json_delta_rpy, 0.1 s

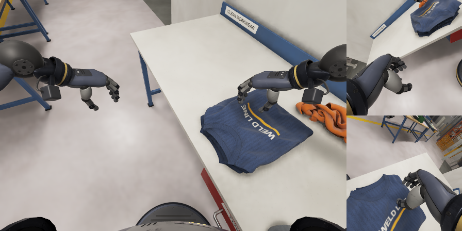R 449 -250 1002, 0 0 -100, 63 78 0, 49, tips 15 15 124, 21 79 125, 4 79 125, -13 79 122, -28 82 110. L 457 219 1003, 1 0 -100, -61 80 0, 49, tips 15 -15 125, 21 -79 126, 4 -79 126, -12 -80 121, -27 -81 110. Base. Head 0 54. Camera 123 0 1395, 58 0 -81, 0 -100 0

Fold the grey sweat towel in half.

{"right": {"grip": 0.52}, "left": {"grip": 0.52}, "base": {"forward": -1.9, "left": 0.0, "turn_left": -3.4}}
